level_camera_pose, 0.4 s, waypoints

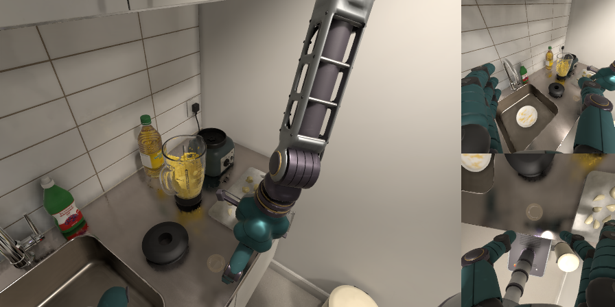R 56 642 356, -23 97 2, 40 8 91, 112, tips 0 -72 232, 37 158 212, 0 68 234, -37 158 212. L -230 302 70, -25 25 93, 97 6 25, 202, tips 0 120 232, 37 -117 234, 0 -117 234, -37 -117 234. Camera 740, 3 63 78, 100 -5 0
R514661339477597502540508591112t500500500i500500500m500500500r500500500 L442575268475525593597506525202t500500500i500500500m500500500r500500500

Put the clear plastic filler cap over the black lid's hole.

R505662338472593524562499578112i500506494r500506494 L442575268475525594597506524202
